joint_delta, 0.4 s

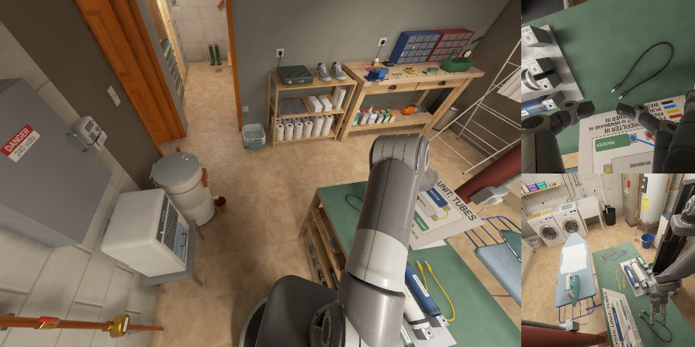R joints -1 59 -35 87 29 51 -73, 642 -251 168, 5 -6 -100, 98 18 4, 33, tips 0 -33 158, 30 125 157, 0 23 160, -30 124 157. Torso joints 932. Base. Camera 13 182 997, 61 21 -76, 33 -95 0

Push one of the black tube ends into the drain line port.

R505589481416552507650492t500507500i500501500m500498499r500500500 B500500500
